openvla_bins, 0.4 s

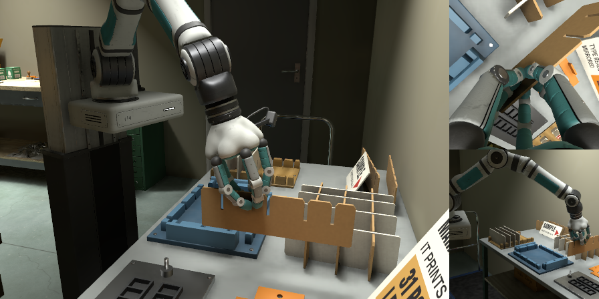R 51 87 676, 33 93 17, -30 27 -92, 11, tips 0 -9 146, 11 -3 148, 9 13 147, -9 13 147, -11 -3 148. Base. Camera 416, 0 -96 -28

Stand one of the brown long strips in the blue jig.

128 115 124 128 128 128 0 128 127 127 128 128 128 128 128 128 128 128 128 128 128 128 128 128 128
